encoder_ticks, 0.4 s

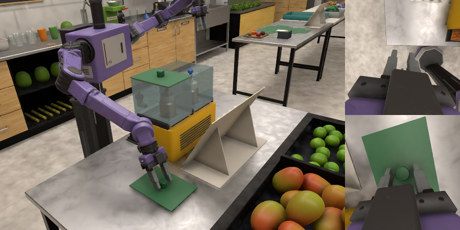R joints 86 55 62 64 -84 -45 50, 635 -494 29, 41 -15 -90, -34 -94 0, 48. L joints 132 79 79 97 -31 -128 42, 474 428 427, 27 -12 -96, -40 -92 0, 26. Torso joints 736. Base. Camera 1039 -1212 718, -39 80 -45, 91 42 -4
3021,2674,2749,2780,1093,1540,2622,48,3554,2946,2942,3147,1693,597,2527,26,736,0,0,2048

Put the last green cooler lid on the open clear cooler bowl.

3016,2669,2746,2774,1092,1550,2621,48,3554,2946,2942,3147,1693,597,2527,26,736,0,0,2048
